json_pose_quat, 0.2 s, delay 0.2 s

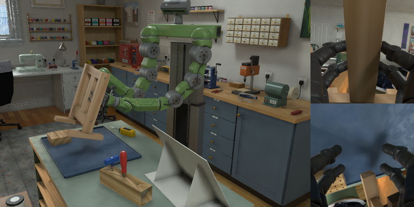R 510 -268 182, 30 17 -94, 38 88 29, 61, tips 18 -38 146, 18 38 147, -18 38 147, -18 -38 147. L 668 -171 356, 87 -28 39, -34 -94 7, 42, tips 19 31 143, 18 -28 144, -18 -27 144, -18 31 145. Base. Camera 1688 1002 747, -78 -56 -28, -58 81 2
{"right": {"position": [0.510, -0.268, 0.182], "rotation": [0.132, 0.215, 0.960, 0.120], "gripper": 0.061, "thumb": [0.018, -0.038, 0.146], "index": [0.018, 0.038, 0.147], "middle": [-0.018, 0.038, 0.147], "ring": [-0.018, -0.038, 0.147]}, "left": {"position": [0.668, -0.171, 0.356], "rotation": [0.160, 0.547, -0.067, 0.819], "gripper": 0.042, "thumb": [0.019, 0.031, 0.143], "index": [0.018, -0.028, 0.144], "middle": [-0.018, -0.027, 0.144], "ring": [-0.018, 0.031, 0.145]}, "base": [0.000, 0.000, 0.000]}

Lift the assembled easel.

{"right": {"position": [0.439, -0.226, 0.121], "rotation": [0.053, 0.455, 0.887, 0.060]}, "left": {"position": [0.652, -0.127, 0.406], "rotation": [0.293, 0.424, -0.142, 0.845], "gripper": 0.028, "thumb": [0.018, -0.017, 0.117], "index": [0.018, 0.032, 0.101], "middle": [-0.019, 0.031, 0.101], "ring": [-0.018, -0.032, 0.100]}}
